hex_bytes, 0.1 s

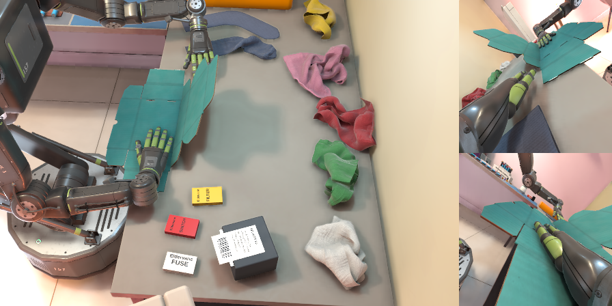R -235 1149 834, -2 89 45, 7 -44 89, 32, tips 58 103 74, 27 145 95, 4 156 99, -18 148 94, -39 125 83. L -109 1116 1220, 3 95 -30, -11 30 95, 29, tips 56 -104 74, 27 -143 97, 4 -153 102, -18 -145 98, -40 -123 85. Base. Camera 1853, 0 79 61, 100 0 0

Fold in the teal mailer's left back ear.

800800800800800800B337E980B8038008008008017F18128008008007FE7E381D88B77D832800800800B17800800800800800800800800800800800800800800800800800800
